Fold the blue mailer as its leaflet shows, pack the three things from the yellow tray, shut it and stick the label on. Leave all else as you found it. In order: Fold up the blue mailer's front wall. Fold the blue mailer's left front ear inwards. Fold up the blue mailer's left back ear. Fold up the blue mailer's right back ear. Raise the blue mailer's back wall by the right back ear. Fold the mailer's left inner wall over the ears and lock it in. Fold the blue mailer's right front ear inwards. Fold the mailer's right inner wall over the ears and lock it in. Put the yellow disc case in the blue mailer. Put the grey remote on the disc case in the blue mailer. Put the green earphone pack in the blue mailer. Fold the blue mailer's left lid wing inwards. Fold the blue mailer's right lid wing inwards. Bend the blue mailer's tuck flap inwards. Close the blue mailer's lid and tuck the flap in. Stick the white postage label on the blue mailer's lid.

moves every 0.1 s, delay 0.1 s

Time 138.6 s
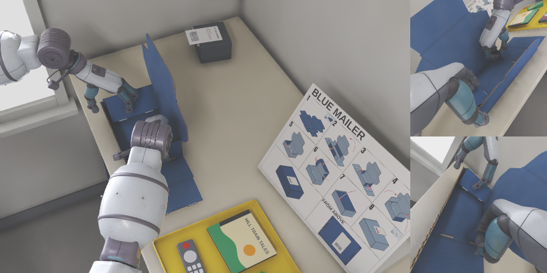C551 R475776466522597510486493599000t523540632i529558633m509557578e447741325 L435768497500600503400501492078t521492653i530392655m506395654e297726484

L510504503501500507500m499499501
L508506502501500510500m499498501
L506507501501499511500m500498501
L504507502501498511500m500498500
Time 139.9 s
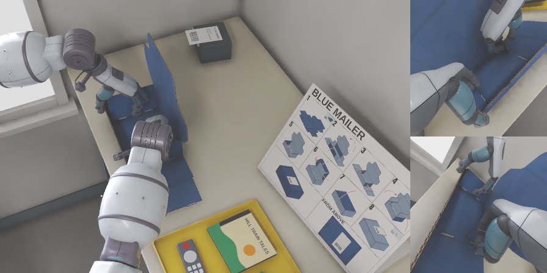C551 R475776465522597510486493599000t523540632i529558633m509557578e447741325 L438771499479598505403480484080t521493654i529395655m506391654e312725486

Lt500497500
L498503503500502500500t500495500i500501500m499503500
L495503504500506499500t500493500i500502500m499504500
L492504505500511499500t500494500
L490504505500515498500t500497500i500501500
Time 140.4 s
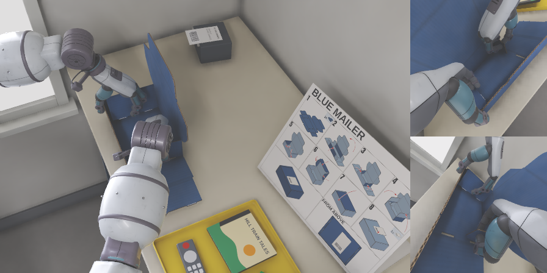C551 R475776466521597510486493599000t523540632i529558633m509557578e447741325 L436771499481598508402482495074t522489654i529397655m506392654e310724486

L489504506500518498500
L489503507500520498500t500502500i500497500m500502500
L492503509499520498500t500504500i500495500m499500500
L496504510499518499500
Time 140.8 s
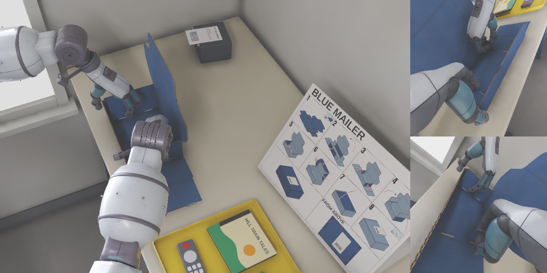C551 R475776466522597510486493599000t523540632i529558633m509557578e447741325 L433772502487598512403485519077t522490654i529394655m506391654e305721489

L499503507499511499500
L500502504499504500500t500501500
Lm499501501
hold
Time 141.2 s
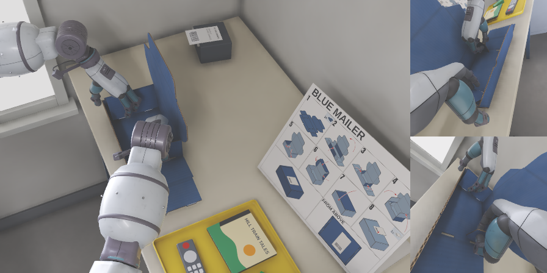C551 R475776466522597510486493599000t523540632i529558633m509557578e447741325 L433772503489599512405486529080t522492654i529392655m506391655e305720490

R500501501 L501501500500500500500m499502501
hold
L500501501m500502500
R501501500
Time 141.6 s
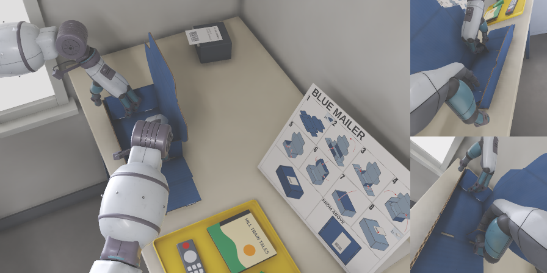C551 R475776466521597510486493599000t523540632i529558633m509557578e447741326 L433772503489599512405486529080t522492653i529392655m506392655e305720490

hold
Lm500502499
hold
L499501500
L501502503500501500500
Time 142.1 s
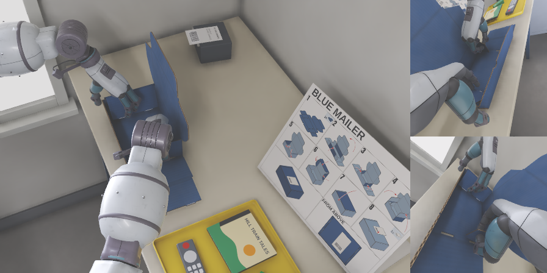C551 R475776466521597510486493599000t523540632i529558633m509557578e447741326 L433772503489599512405486529080t522492653i529392655m506392654e305720490

L507504507499504500500
L516505511498505499500
L524506512497501499500
Rt502515493 L525505510498498499500m499500500
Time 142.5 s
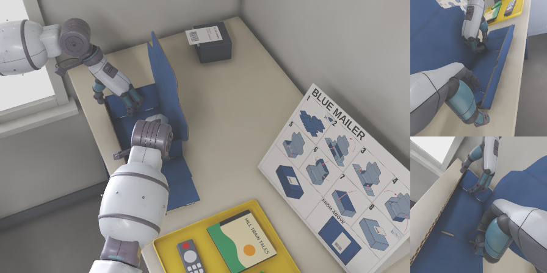C551 R475776466521597510486493599000t523540632i529558633m509557578e447741326 L438774507491599510407488534080t522492653i529392655m506393654e311720489

L520504507499496499500
L512503504
hold
Lt501496500
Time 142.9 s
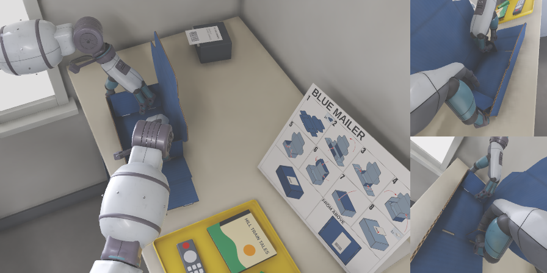C551 R475776466521597510486493599000t523540632i529558633m509557578e447741325 L444774508491599508406489531083t520495653i529392655m506392654e317721488

hold
Lt502495500m499500501
L501501500t501497501
L501502502500505500500t501499501i500504500
L502502504499512501500i500507500
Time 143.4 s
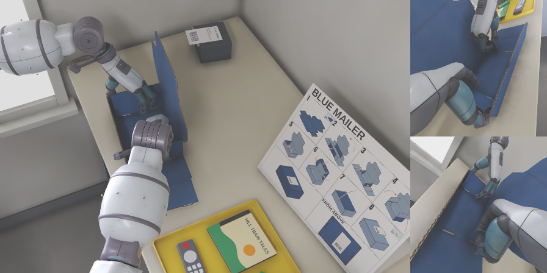C551 R475776466521597510486493599000t523540632i529558633m509556578e447741325 L444775509492599508407490536081t521494653i529394655m505391655e317721489

L502502506498517501500t501500500i500510500
L503502507498519501500i500511500m501500500
L503502507498518501500i500511500
L504502505498517500500t500501500i500511500
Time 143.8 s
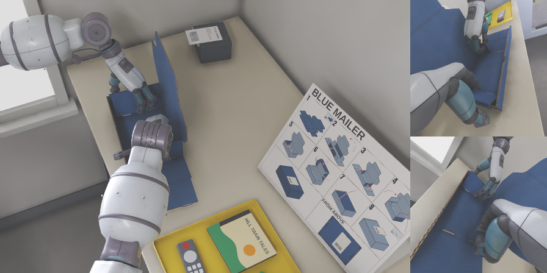C551 R475776466521597510486493599000t523540632i529558633m509556578e447741325 L445775511493599507418490557076t521494653i529406655m506391655e325718489

L504502504498515500500i500511500
L504503503498515500500t500499500i500501500
L504503504498514500500t500493500i500502499m500502499
L505503504498514499500
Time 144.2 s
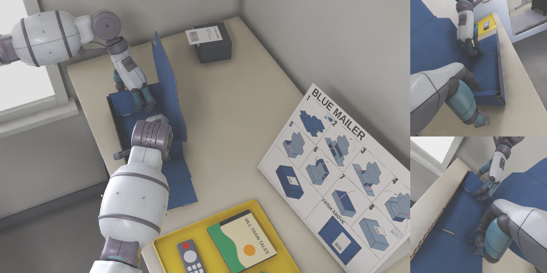C551 R475776466521597510486493599000t522540632i529558633m509556578e447741325 L447776512495600505432493573071t521493653i529411655m506392655e333716489

L505504503499513499500t500493500i500503499m500503499
L504503502500513500500t500495500i500504500m500504500
L504503501500513501500t500495500i500504500
L504503502500513501500t500496500i500504500m500504500
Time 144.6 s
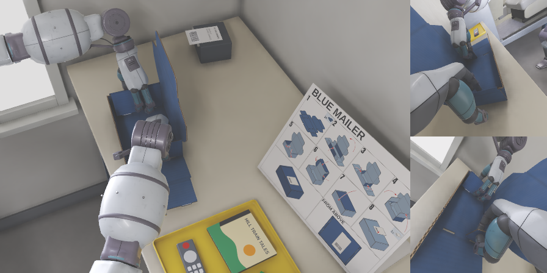C551 R475776466521597510486493599000t522540632i529558633m509556578e447741325 L449777513497600505449494586059t521485653i530415654m506396654e341713488

L505503501501511500500t500496500i500505500m500504500
L504503501501508500500t500496500i500505500m500504500
L503502501502505501500t500496499i500505499m500504500
L503503501502503501500t500495499i500505499m499504500
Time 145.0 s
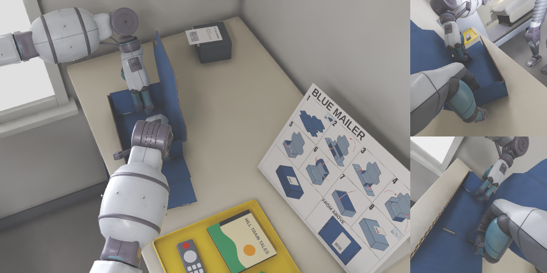C551 R475776466521597510486493599000t522540632i529558633m509556578e447741325 L450778513497600507459493591049t522480653i530420654m506401654e347711487

L503503501502502501500t500496500i500505499m499504500
L503503501501502501500t500497500m500503500
Lt500497500i500504500m500503500
Lt500497500i500504500m500503500
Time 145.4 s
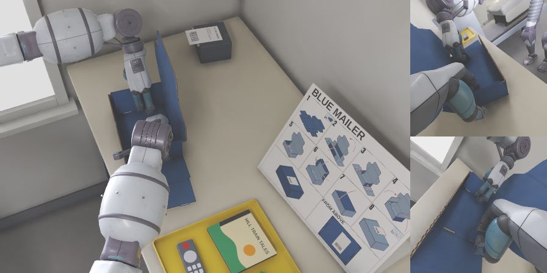C551 R475776466521597510486493599000t522540632i529558633m509557578e447741325 L451778513497600508461492592042t522477653i530423654m506405654e349711487

Lt500497500i500504500m500503500
Lt500497500i500505500m500503500
Lt500496500i500506499m500503500
Lt500494500i500507499m500504500
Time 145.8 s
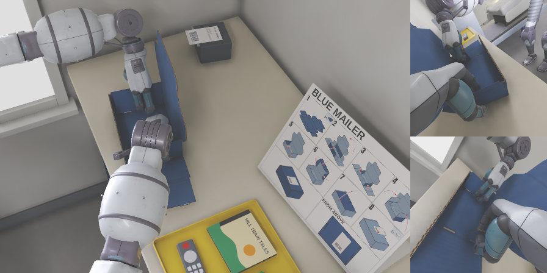C551 R475776466521597510486493599000t522540632i529558633m509557578e447741325 L451778513497600508461492592034t522472653i530426654m506409654e349711487

Lt500493499i500507498m500504499
Lt500493499i500508499m500504500
Lt500493499i500509498m500504500
Lt500490501i500514494m499507501
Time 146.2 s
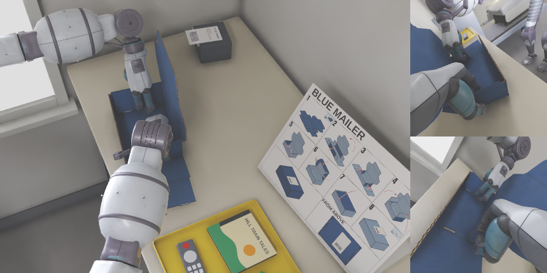C551 R475776466521597510486493599000t522540632i529558633m509557578e447741326 L451778513497600508461492591027t522468653i530429655m506413654e349711487

Lt500491501m500514494
Lt500492501m501514494
Li499511496m501514494
Lm501513493
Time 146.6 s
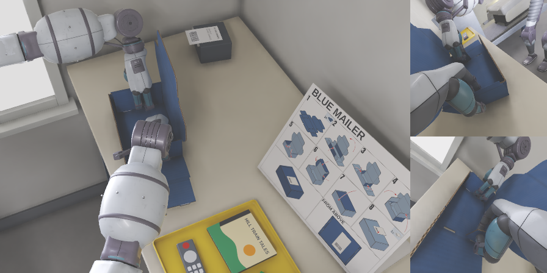C551 R475776466521597510486493599000t522540632i529558633m509557578e447741325 L451778514497600508460491591017t521467655i531431653m506428649e349711487

Li499510496m501513492
Lt501491499i499508497m501512493
Lm500509495
hold
hold
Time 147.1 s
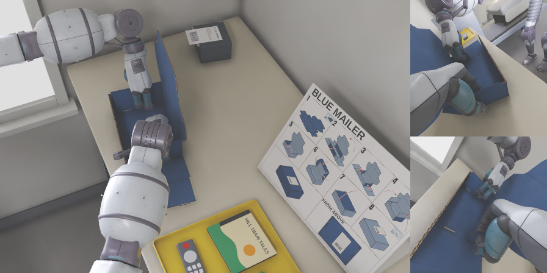C551 R475776466521597510486493599000t522540632i529558633m509557578e447741326 L451778513497600508461491592015t521469656i530434652m506432647e349711487

hold
Lt505470492i500511495m500510496
hold
hold
Lt504473492m501510495
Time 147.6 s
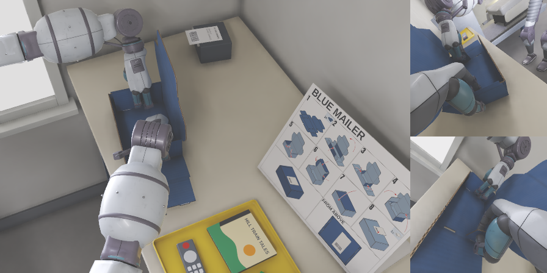C551 R475776466521597510486493599000t522540632i529558633m509557578e447741326 L451778514497600508461491592011t521465655i531435652m506432647e349710487

hold
hold
Lm501511495
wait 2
L500501500499500500500
L500501500496500499500
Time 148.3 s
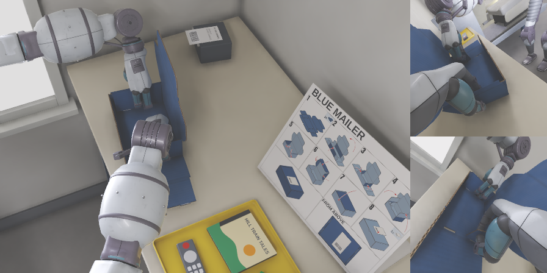C551 R475776466521597510486493599000t522540632i529558633m509557578e447741326 L451778514497600508461492592011t522465655i531435652m507433647e349711487

L500500501493499498500
L500500502492499498500
L500500502493499498500
L501500501494500498500
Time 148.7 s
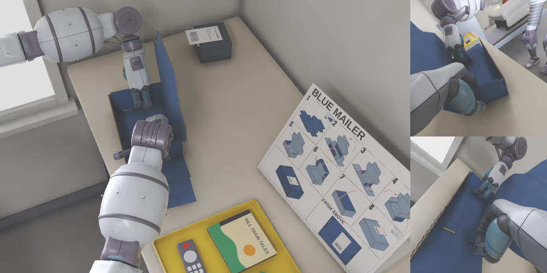C551 R475776466521597510486493599000t522540632i529558633m509557578e447741325 L451778514500600498461502592010t522464655i531435652m507432648e351710486

hold
hold
hold
Rt501507497i501494496 L500501500500500501500t501487497i499506498m500506497
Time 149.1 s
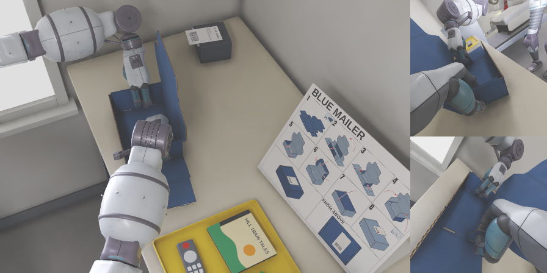C551 R475776466521597510486493599000t522540632i529558633m509557578e447741325 L451778514501600496461504592010t522464655i531434652m507432648e352710486

Rt500499500i500499500 L500500500501500501500t500499500i500500501m500501500
Ri500501500 L500500499504500501500t500501500i500499500m500499500
R500501500t500499500 L499500499506499502500
R499497500t500499500i500502501 L498501500507500503500t500499500i500500499m500499500
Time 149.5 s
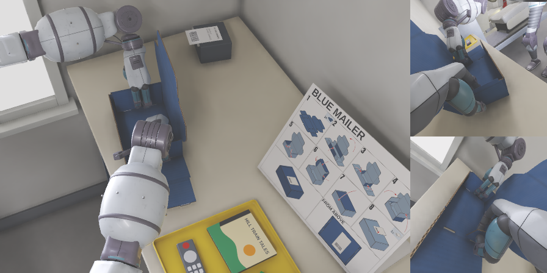C551 R475776466521597510486493599000t522539632i529559633m509557578e447741325 L451778514499600501461499592016t522467655i531432653m507430649e350710487

R499492500 L499501501507500502500t500500499i500500499m500499500
R497483500t500495499i499505501 L500503500506500502500t501503499i500495500m500495501
R494476501501501500500t501492500i498513501m500499506 L499504500504500501500t500503498i500487500m499487503
R488472506503502501500t501491501i497519501m500498509 L499506500t500500498i500484501m499483505
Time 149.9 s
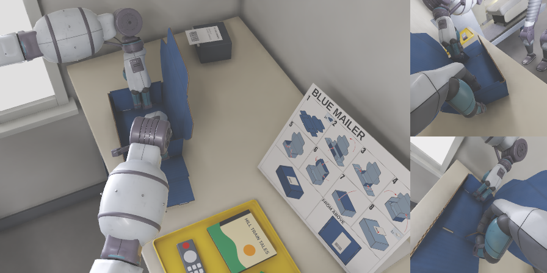C551 R474768466522597511487492599009t522532632i528568635m509555582e448740326 L450779514496599510462490592027t522470654i531424653m507422651e349711487

R481473511506503502500t502491502i498519501m500498509 L499507500t500498499i499486501m498483505
R473478519509505502500t501491505i498516500m500500507 L500506500t500496500i498491502m498492504
R466483526512507503500t499490510i498513500m500500505 L500504500t500497500m499502501
R460487531514508503500t497493510i498510500m500500504
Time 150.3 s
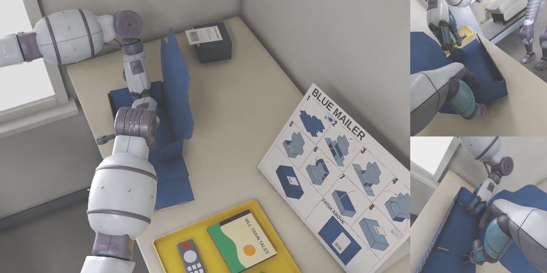C551 R462759475519596522495478598030t523520640i525589635m509554591e442744329 L450780514497599509462490592035t521469653i530415654m505412655e348711487

R458490534516509503500t498497504e466521511 Lm500505500
R457492535516509503500e478513509 Lt500496499i500499500m501501499
R458493535516508503500t501502497e479510510 L501505500501500501500t501488498i500504499m501502499
R460499534513507503500t501502496e467514516 Lt502480495i500509498m501504498
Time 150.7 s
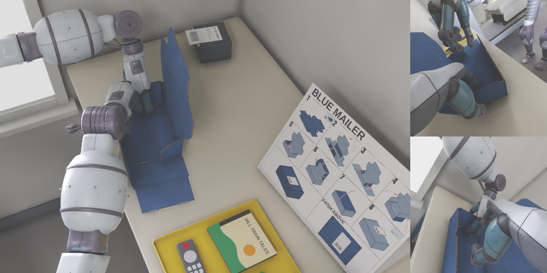C551 R446756488519591538507461592034t522519641i524593635m509554593e431750334 L450780514496600509462490592034t521469653i530416654m506414654e349711487

R462507533510505502500t502502496e457517520 Lt503472492i500514497m500507498
R468515530507503501500t502502496e460514520 Li500513497m500507498
R477519525504502500500t501502497e470509516 Lt502481495m500506499
R488520518t501502497 Lt501487497i500506499
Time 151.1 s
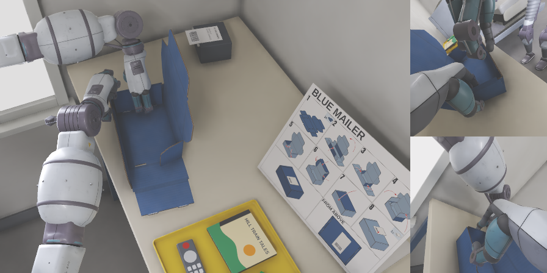C551 R433762501519587546513452587030t524523636i524593635m509554593e416755341 L450780514496599509462490592017t522458651i530422653m506419653e349711487

R497518512t500502497 Lt501492498i499504499m500503499
R504513507 Lt500496499i499501500m499500500
R507507505 Lt500499500i500499501m500499501
R508503504 Lt501501500i500498501
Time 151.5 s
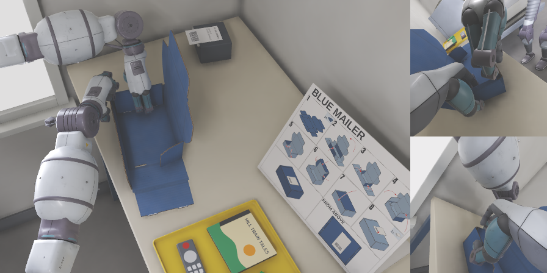C551 R433766504519587546513451586029t524524634i524593635m509554593e414755344 L450780514496599510462489592018t521459652i530422653m506418653e349711487

R507502503 Lt501503501i500497501m500498501
R506502502 Lt501503501i500496501
R506501501t499500500 Lt500503501
Li500496501
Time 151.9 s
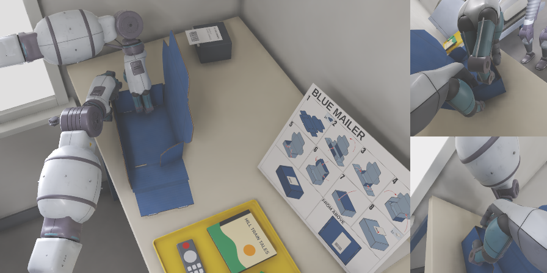C551 R436766505519587546513451586029t525524633i524593635m509554593e416755345 L451780514496599510462489592023t522462653i530421653m506417654e349711487

Rt498499500 Lt500504500m500501500
hold
Lt500503500i501496502m500501501
Li501495502
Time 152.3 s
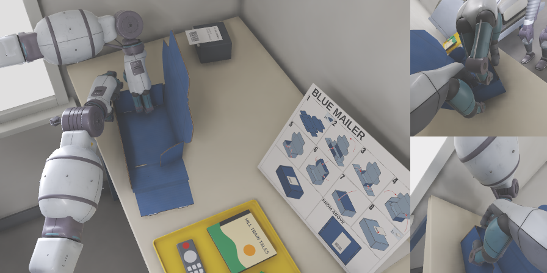C551 R436766505519587546513451586030t525523633i524593635m509554593e416755344 L451780514496599510462489592027t521466653i530421654m506417654e349711487

Rt497500500 L500503501499501500500t500497500i500495501m500499500
R501501501 L501501501497503499500t500495500i500496501m500499500
L502499502496504498500
L502498502496503498500t500496500
Rt499500500 L501499502497502499500t500497500
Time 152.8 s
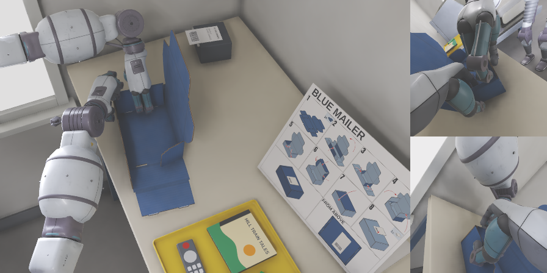C551 R436766505519587546513451586029t523524633i524593635m509554593e416755345 L451779514498600506465494594025t522462653i530417655m506416655e352710486

L500500502t500497499i500504499m500502499
Rt500501500 L500500502498501500500t501487496i500511497m500506498
L499500502498501499500t502477492i500518495m501510497
Rt501500500 L499500502498501499500t503474490i500518494m501509497
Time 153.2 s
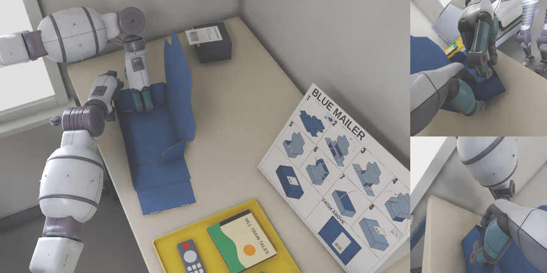C551 R436766505519587546513451586029t523524633i524593635m509554593e416754345 L451779515499600502467498594017t522457652i530421654m506419654e354709486

Lt502481493i499515495m500507498
L500500501499500500500i499514495
Rt501500500 Lm500505498
Lt502484494i500514495m500506498
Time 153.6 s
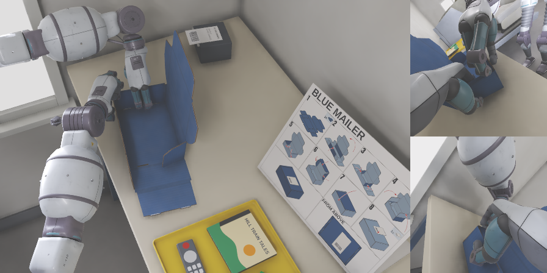C551 R436766505519587546513451586029t524524633i524593635m509554593e416754345 L451779516500600500467500594004t522449650i529426653m506423652e354709486

Lt502483494i500515495
hold
hold
R500499500497500500500 Lt502482493i499516495m501507498
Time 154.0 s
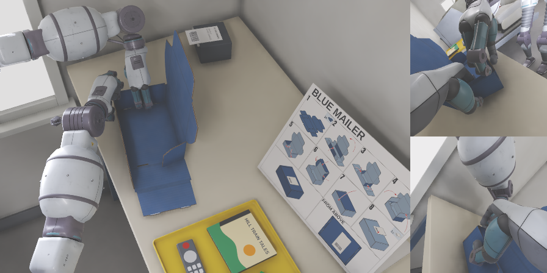C551 R436766505519587546513451586029t524524633i524593635m509554593e416754345 L451779516500600500467500594004t522449650i530426653m506424653e354709486

R501497499492499500500 L500501499500500501500
R502494499487498499500 L500502500499500502500
R503493498482498499500 L501503500499500503500t502481493i500516494m500508497
R503494498480497499500 L501504500499500504500
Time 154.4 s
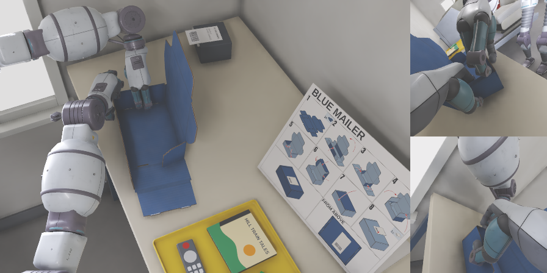C551 R436765504519592535511462592029t525524633i524593635m509554593e422750350 L451779516498600500467500594004t522450651i529427654m506424653e356708485

R503494499479497499500 L500504500499500504500
R504495499479496499500t499500500 L500503501499500503500
R504496500480496500500 L499504501500500502500
R504497500484496500500
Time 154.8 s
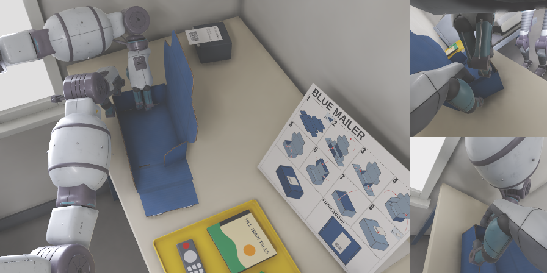C551 R438763502520597509506489599029t525524633i524593635m509554593e429740362 L451780515494600498467500594004t522450651i530427654m506425653e360706484

R501498500488497500500 L499502500500500501500
hold
hold
hold
